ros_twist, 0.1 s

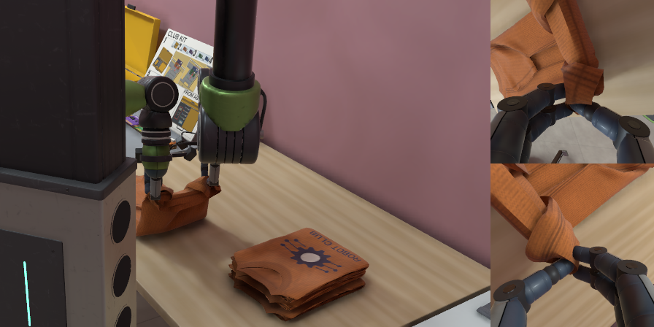R 437 -90 129, 37 18 -91, 82 39 42, 0, tips 0 -7 142, 12 7 144, -12 7 144. L 323 3 130, 37 19 -91, -82 -39 -42, 0, tips 0 5 141, 12 -7 145, -12 -5 144. Base. Camera -902 -494 770, 89 22 -39, 26 -96 6

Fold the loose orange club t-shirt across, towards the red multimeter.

right_twist: {linear: {x: 0.010, y: 0.011, z: -0.004}, angular: {x: -0.03, y: 0.02, z: 0.00}}
right_gripper: {position: 0.000}
right_thumb: {thumb_x: 0.000, thumb_y: 0.000, thumb_z: 0.000}
right_index: {index_x: 0.000, index_y: 0.000, index_z: 0.000}
right_middle: {middle_x: 0.000, middle_y: 0.000, middle_z: 0.000}
left_twist: {linear: {x: 0.010, y: 0.012, z: -0.004}, angular: {x: -0.03, y: 0.02, z: 0.00}}
left_gripper: {position: 0.000}
left_thumb: {thumb_x: 0.000, thumb_y: 0.000, thumb_z: 0.000}
left_index: {index_x: 0.000, index_y: 0.000, index_z: 0.000}
left_middle: {middle_x: 0.000, middle_y: 0.000, middle_z: 0.000}
cmd_vel: {linear: {x: 0.173, y: 0.202}, angular: {z: 0.00}}
